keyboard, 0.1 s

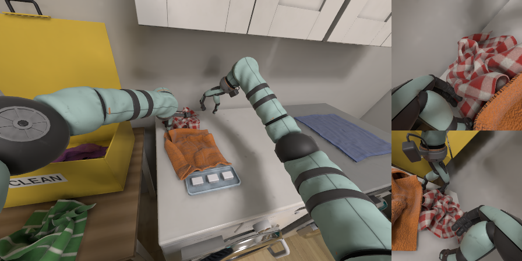R 80 285 503, 0 100 0, -88 0 47, 35, tips 13 15 105, 18 63 106, 4 63 105. L -95 370 464, 0 100 0, 24 0 -97, 30, tips 13 -17 104, 17 -61 105, 3 -60 105. Base. Head -15 22. Camera 473, 5 63 78, 100 -8 0

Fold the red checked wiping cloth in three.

L> x14 thumb 1 -8 -2 index 0 4 -1 middle 0 3 -1
